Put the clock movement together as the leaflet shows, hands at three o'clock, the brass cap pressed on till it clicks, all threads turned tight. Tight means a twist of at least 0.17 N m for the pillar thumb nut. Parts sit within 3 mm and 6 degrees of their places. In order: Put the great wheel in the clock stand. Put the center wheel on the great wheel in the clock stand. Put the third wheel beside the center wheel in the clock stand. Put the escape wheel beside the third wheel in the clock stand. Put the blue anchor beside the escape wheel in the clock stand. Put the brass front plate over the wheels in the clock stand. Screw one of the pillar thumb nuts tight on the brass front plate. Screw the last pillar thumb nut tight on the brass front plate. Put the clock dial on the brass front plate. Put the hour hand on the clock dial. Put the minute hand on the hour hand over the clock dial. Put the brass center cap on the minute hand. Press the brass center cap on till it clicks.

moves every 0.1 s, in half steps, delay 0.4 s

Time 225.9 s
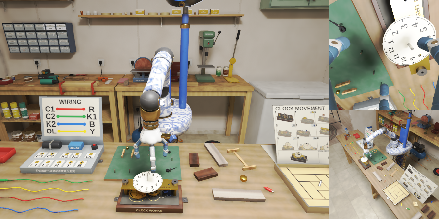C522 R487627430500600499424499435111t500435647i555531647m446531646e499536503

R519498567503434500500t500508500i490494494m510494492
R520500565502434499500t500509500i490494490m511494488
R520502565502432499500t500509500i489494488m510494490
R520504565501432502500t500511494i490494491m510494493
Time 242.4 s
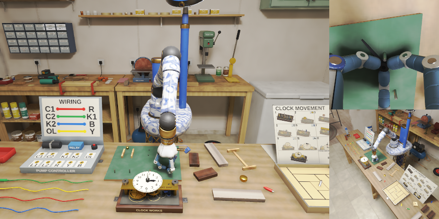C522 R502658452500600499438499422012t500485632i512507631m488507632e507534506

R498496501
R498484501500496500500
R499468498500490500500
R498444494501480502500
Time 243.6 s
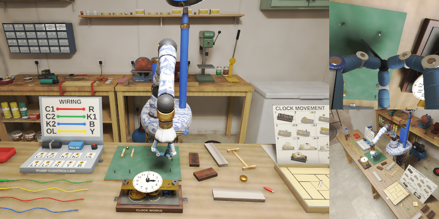C522 R499635447500600500465500406012t500485632i512506632m488506632e502527514

R455510416498452501500
R461520427498462501500
R472526444498472501500
R486528468497484500500
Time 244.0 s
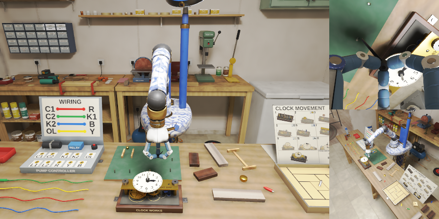C522 R491628431500600500507500400012t500486631i512506632m488506632e496534505

R495524486
R500514497
hold
hold
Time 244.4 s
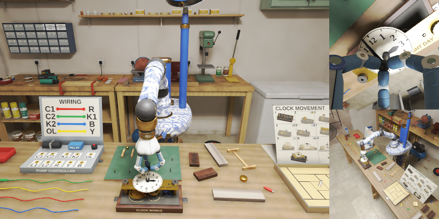C522 R483632416500600501535501406012t500486631i512506632m488506632e490548493

R500500503500498500500
hold
R500500500500500500500t500503498i498498499
hold
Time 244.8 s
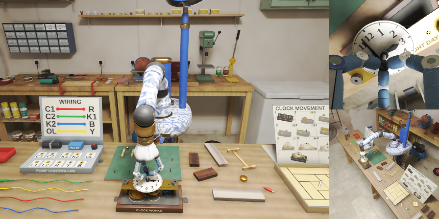C522 R482635414500600500537500407012t500486631i512506632m488506632e489551492

R501500502
R501500502500502500500
R501500502
R501504502
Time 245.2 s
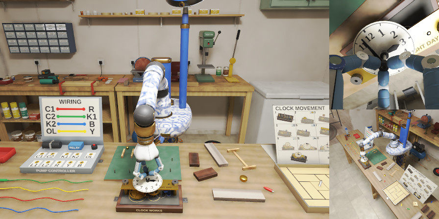C522 R482635414500600500538500408012t500486631i512506632m488506632e489551492

R500506500
R500506500
R500506500
R500506500
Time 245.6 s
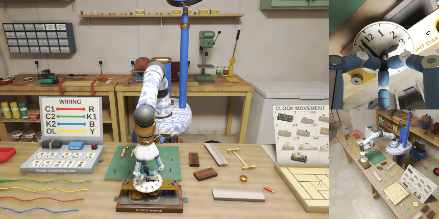C522 R482635414500600500537500407012t500486631i512506633m488506632e489551492

hold
Rt500503498i498497498m502499499
hold
hold
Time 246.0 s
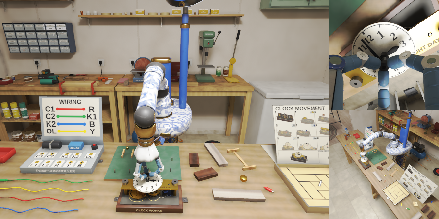C522 R482637414500600500537500407012t500486631i512506633m488506632e489551492

R500506500500504500500
R500512500500508500500
R500514500
R500510500
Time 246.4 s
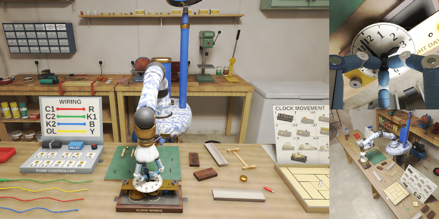C522 R482637414500600500537500407012t500486631i513506632m488506632e489551492

hold
hold
hold
R500500500500504500500
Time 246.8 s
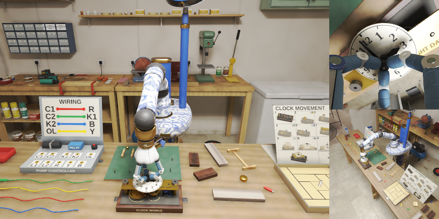C522 R482640414500600500534500406012t500486631i513506632m488506632e489552491

R500500500500506500500
hold
R498500501500502500500
hold
Ri497499498m502497499
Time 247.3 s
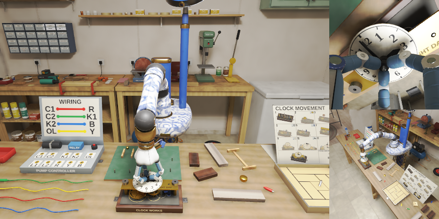C522 R482640414500600500533500406012t500486631i513506632m488506632e489552491

Rm501498499
Rt500501500i499499500m501499500
R500498500t500499500i501500500m500501500
Rt500498500i502500500m499501500
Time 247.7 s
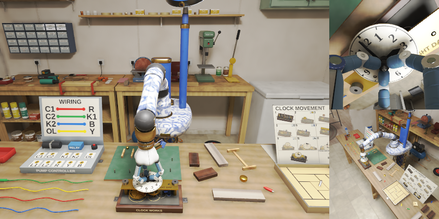C522 R482640414500600500531500405012t500486631i513506632m488506632e489552491

Rt500498500i502501500m498501500
Rt500497500i502501500m497501500
Ri502501500
Ri502502500m497502500
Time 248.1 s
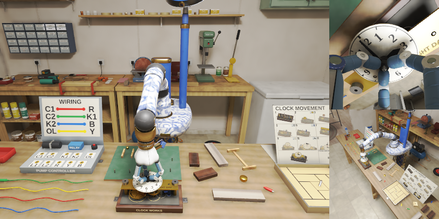C522 R482640414500600500531500405013t500485631i513507633m488507633e489552491

Rt500499501
Rt500499501
hold
hold
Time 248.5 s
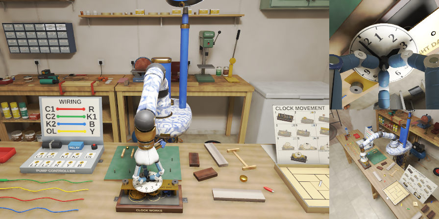C522 R482640414500600500531500405020t500482631i516508633m484509633e489552491

R500498500i500501500
R500484500
R500470500
R501462502
R500464500
R500476500
hold
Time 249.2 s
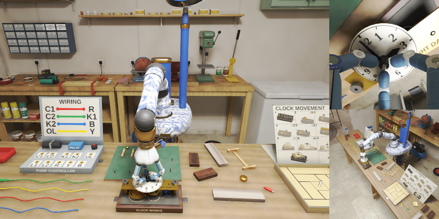C522 R482638414500600500531500405022t500481632i517510633m483509633e489551492

hold
hold
R497488510500502500500t500498501i502501500m498501500
R492476522500506500500
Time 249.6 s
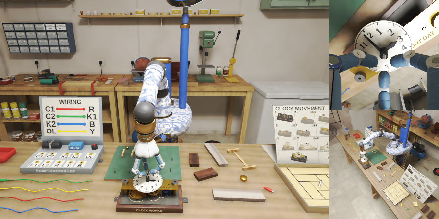C522 R482632414500600500531500405022t500481632i517510633m483509633e489550493

R480470549500510500500t500498500
R468474573500514500500
R459478595500520500500
R457484604502524499500
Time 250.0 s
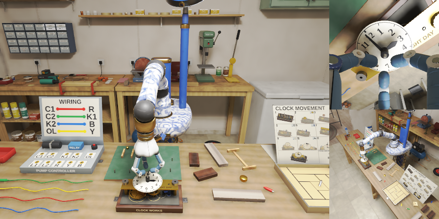C522 R482631415500600500530500405024t500480633i517510633m482510633e489549493

R456490607503528500500
R455494605503530500500
R455496605503532500500
R454498607502534499500
